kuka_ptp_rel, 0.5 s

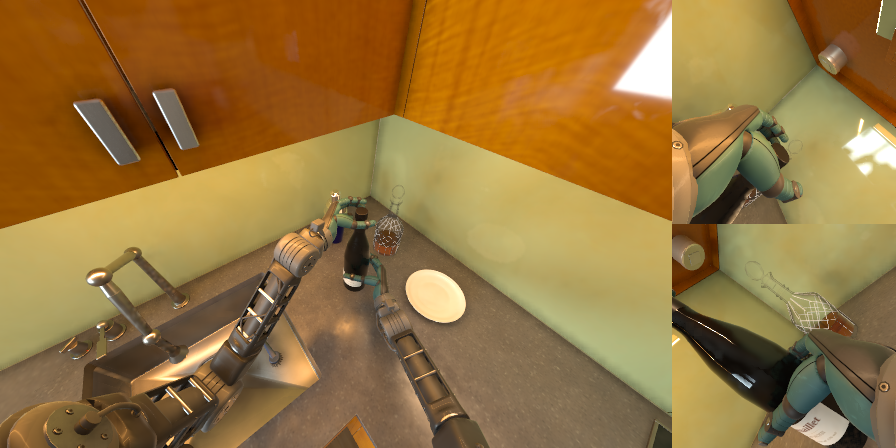R joints 53 -11 -84 33 -137 -24 -76, 618 265 123, -3 100 0, 100 3 0, 96, tips 15 -12 123, 21 106 124, 4 106 125, -13 107 122. L joints 12 12 2 123 8 -51 89, 625 257 347, 78 -61 -17, -62 -79 -1, 62, tips 15 -9 125, 24 -86 125, 6 -86 125, -10 -40 66. Torso joints 488. Base. Camera 225 50 741, 57 44 -70, 61 -79 0

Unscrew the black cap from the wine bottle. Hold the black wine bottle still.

R: PTP_REL {A1 0.47, A2 -2.55, A3 -0.84, A4 -3.75, A5 -0.34, A6 -1.08, A7 1.39}
R: SET_thumb({thumb_x 0.0, thumb_y 2.5, thumb_z 0.5})
R: SET_middle({middle_x 0.0, middle_y -2.5, middle_z 0.0})
R: SET_ring({ring_x 0.0, ring_y -2.5, ring_z 0.0})
L: PTP_REL {A1 1.00, A2 0.81, A3 -1.47, A4 -1.33, A5 -1.16, A6 0.54, A7 1.83}
L: GRIP(49.4)
L: SET_thumb({thumb_x 0.1, thumb_y -4.9, thumb_z 0.1})
L: SET_index({index_x -0.1, index_y 5.6, index_z -0.1})
L: SET_middle({middle_x -0.1, middle_y 5.1, middle_z 0.5})
L: SET_ring({ring_x -0.2, ring_y 0.0, ring_z 1.3})
